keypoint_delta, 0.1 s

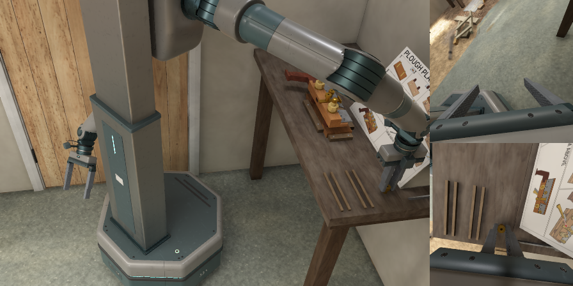R 575 1016 933, 0 100 0, 98 0 20, 21. L -543 1454 1263, -18 77 -61, -79 26 56, 128. Base. Camera 1845, 2 67 74, 100 -3 0

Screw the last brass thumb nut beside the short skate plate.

R500499500520501504480501496 L500500500 B500500500
